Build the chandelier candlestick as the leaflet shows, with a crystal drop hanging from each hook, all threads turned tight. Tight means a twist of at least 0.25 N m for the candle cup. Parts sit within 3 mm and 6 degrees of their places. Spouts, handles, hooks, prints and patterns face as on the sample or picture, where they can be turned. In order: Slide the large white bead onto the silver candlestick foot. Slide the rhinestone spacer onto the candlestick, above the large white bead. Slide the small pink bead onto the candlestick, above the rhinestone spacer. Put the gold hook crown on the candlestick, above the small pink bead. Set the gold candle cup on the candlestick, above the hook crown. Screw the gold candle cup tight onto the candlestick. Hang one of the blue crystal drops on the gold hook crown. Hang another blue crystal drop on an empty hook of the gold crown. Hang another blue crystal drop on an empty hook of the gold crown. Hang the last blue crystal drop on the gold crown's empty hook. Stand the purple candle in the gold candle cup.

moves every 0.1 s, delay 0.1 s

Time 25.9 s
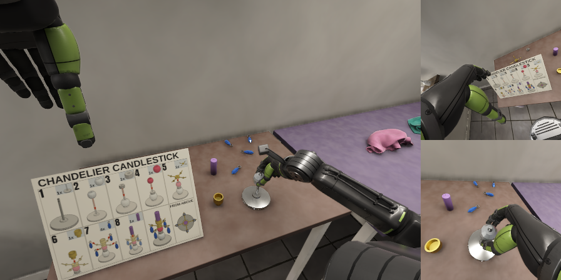C535 R544631369463592512528499596037t516520624i524571626m506572626r490543556l478542551e607594283 L460530298500600499558499419096t515512623i521394624m504394625r487393622l472396602e414500233

R499526498
R499519498t502517496i498492498m500491497
R499509498t500506499i499497499m500497499
R499502498t500499500i500501500m500501500
Rt500497500i500503500m500503500
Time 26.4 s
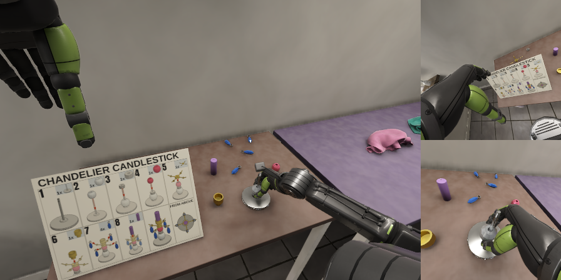C535 R544644369463592512528499596038t516519624i524572626m506572626r490543556l478542551e605599281 L460530298500600499558499419096t515512623i521394624m504394625r487393622l472396602e414500233

Rt500495500i500505500m500505500
Rt500491500i500511500m500510500r500499502l500498504
Rt500494500i500508500m500508500r500498506l500499503
Rm500504500r500499504l501498506
R500492500l501500503
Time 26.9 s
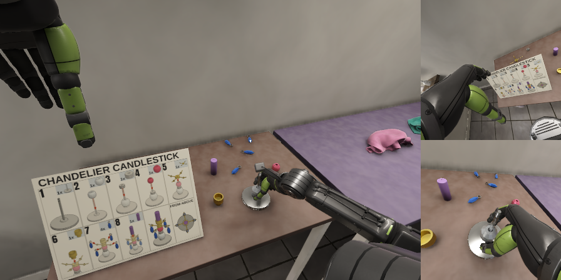C535 R544644369462592512528499596056t516511624i524582626m506582626r490542558l478540553e605599281 L460530298500600499558499419096t515512623i521394624m504394625r487393622l472396602e414500233

R500478499t499501500r500498504l500500503
R500463499l500500502
R500453499
R500449499r500500502e506482510
R500448499l501500501e505482511
